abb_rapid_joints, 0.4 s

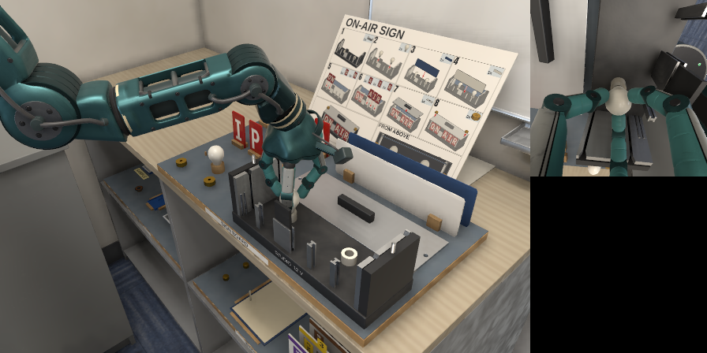R joints 8 17 81 9 -62 171, 535 -40 101, -5 7 -100, -100 -2 5, 27, tips 0 -22 152, 19 11 152, -19 11 151. Torso joints 830. Base. Camera 313 -598 555, 25 78 -57, 94 -34 -6
MoveAbsJ [8.0,17.4,81.2,9.4,-62.2,170.8], vmax, fine, tool0;
g_MoveTo 27.1;
Set_thumb [0.0,-22.1,151.6];
Set_index [18.6,10.8,151.6];
Set_middle [-19.0,11.0,151.4];
Set_torso [830.4];
Set_base [0.0,0.0,0.0];

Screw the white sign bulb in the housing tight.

MoveAbsJ [10.7,20.7,77.1,25.0,-70.3,141.9], vmax, fine, tool0;
g_MoveTo 32.7;
Set_thumb [0.0,-25.8,151.6];
Set_index [20.6,11.3,151.9];
Set_middle [-22.0,12.9,151.5];
